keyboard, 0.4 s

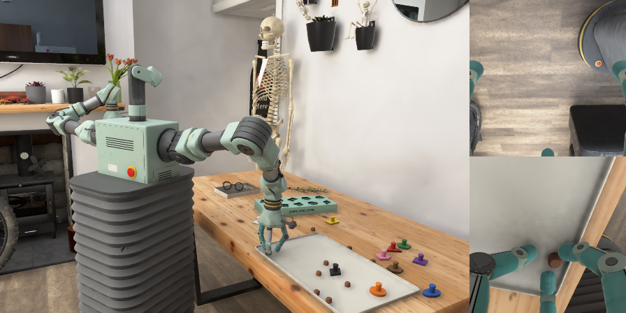R 137 582 1213, 0 100 0, -97 0 -22, 29, tips 0 -22 146, 20 11 146, -19 11 146. L -606 322 1869, 0 100 0, 84 0 -55, 142, tips 0 82 147, 71 -41 147, -71 -41 147. Base. Camera 609, 0 21 98, 100 -2 0

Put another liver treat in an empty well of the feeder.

R> f3 x1
